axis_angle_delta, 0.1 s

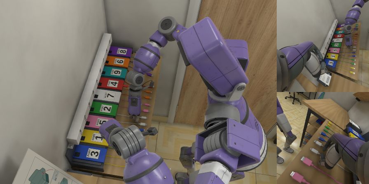R 377 -91 874, -6 -5 -100, -4 100 -5, 4, tips 18 33 106, 18 61 108, 7 44 74, -10 40 66. L 393 234 1260, 0 0 -100, -71 70 0, 4, tips 18 -33 107, 18 -61 108, 6 -43 74, -10 -40 66. Base. Camera 256 595 2078, 10 -57 -82, -98 -17 0

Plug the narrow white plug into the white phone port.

right position: -0.7 -0.1 -1.0; rotation: -0.79 -0.04 -0.61 0.1; gripper: 0.4; thumb: 0.0 0.0 0.0; index: 0.0 0.0 0.0; middle: 0.0 0.0 0.0; ring: 0.0 0.0 -0.1
left position: 0.0 0.0 0.0; gripper: 0.4; thumb: 0.0 0.0 0.0; index: 0.0 0.0 0.0; middle: 0.0 0.0 0.0; ring: 0.0 0.0 0.0
base: 0.0 0.0 0.0
